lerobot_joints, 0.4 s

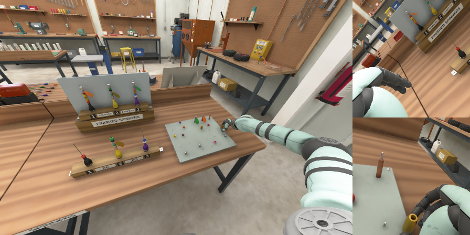R joints 41 77 -53 70 78 -28 69, 576 -540 4, 27 32 -91, 76 -65 0, 14, tips 14 21 91, 14 58 92, 6 37 63. L joints -35 84 80 132 131 -105 64, 307 400 318, 0 0 -100, -100 0 0, 81, tips 13 10 103, 18 -89 104, 3 -90 105. Torso joints 227. Base. Head -20 32. Camera 152 -31 550, 72 -29 -63, -34 -94 5
{"right_j1.pos": 40.8, "right_j2.pos": 77.5, "right_j3.pos": -53.4, "right_j4.pos": 69.9, "right_j5.pos": 78.3, "right_j6.pos": -27.8, "right_j7.pos": 69.3, "right_grip.pos": 18, "right_thumb_x.pos": 14.3, "right_thumb_y.pos": 20.5, "right_thumb_z.pos": 90.9, "right_index_x.pos": 14.1, "right_index_y.pos": 57.8, "right_index_z.pos": 91.8, "right_middle_x.pos": 5.6, "right_middle_y.pos": 36.9, "right_middle_z.pos": 62.5, "left_j1.pos": -35.3, "left_j2.pos": 83.8, "left_j3.pos": 80.4, "left_j4.pos": 132.4, "left_j5.pos": 130.5, "left_j6.pos": -104.7, "left_j7.pos": 64.3, "left_grip.pos": 100, "left_thumb_x.pos": 12.7, "left_thumb_y.pos": 10.3, "left_thumb_z.pos": 103.3, "left_index_x.pos": 17.8, "left_index_y.pos": -89.0, "left_index_z.pos": 104.3, "left_middle_x.pos": 3.5, "left_middle_y.pos": -89.5, "left_middle_z.pos": 105.3, "t1.pos": 227.1, "forward.pos": 0.0, "left.pos": 0.0, "turn_left.pos": 0.0, "pan.pos": -20.2, "tilt.pos": 31.6}

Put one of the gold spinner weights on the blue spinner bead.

{"right_j1.pos": 40.9, "right_j2.pos": 77.4, "right_j3.pos": -53.4, "right_j4.pos": 69.9, "right_j5.pos": 78.3, "right_j6.pos": -27.9, "right_j7.pos": 69.3, "right_grip.pos": 8, "right_thumb_x.pos": 14.3, "right_thumb_y.pos": 25.6, "right_thumb_z.pos": 90.9, "right_index_x.pos": 14.8, "right_index_y.pos": 51.2, "right_index_z.pos": 91.9, "right_middle_x.pos": 5.6, "right_middle_y.pos": 36.9, "right_middle_z.pos": 62.6, "left_j1.pos": -35.3, "left_j2.pos": 83.9, "left_j3.pos": 80.3, "left_j4.pos": 132.3, "left_j5.pos": 130.5, "left_j6.pos": -104.7, "left_j7.pos": 64.3, "left_grip.pos": 100, "left_thumb_x.pos": 12.7, "left_thumb_y.pos": 10.3, "left_thumb_z.pos": 103.3, "left_index_x.pos": 17.8, "left_index_y.pos": -89.0, "left_index_z.pos": 104.3, "left_middle_x.pos": 3.5, "left_middle_y.pos": -89.5, "left_middle_z.pos": 105.3, "t1.pos": 227.1, "forward.pos": -0.1, "left.pos": 0.0, "turn_left.pos": 0.0, "pan.pos": -20.2, "tilt.pos": 31.6}
